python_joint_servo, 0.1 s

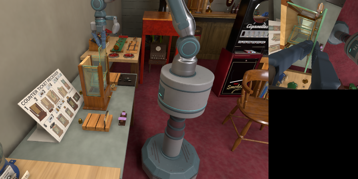R joints 10 22 98 0 61 -93, 555 -97 432, 0 0 -100, -99 13 0, 3. Torso joints 243. Base. Camera 414 949 743, -6 -85 -52, -100 5 2
arm.servo_j([0.182, 0.377, 1.709, -0.002, 1.058, -1.620])
arm.gripper.move(0.003)
torso.move(0.243)
base.move(0.000, 0.000, 0.000)

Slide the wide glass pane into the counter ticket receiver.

arm.servo_j([0.182, 0.425, 1.763, -0.003, 0.958, -1.618])
arm.gripper.move(0.000)
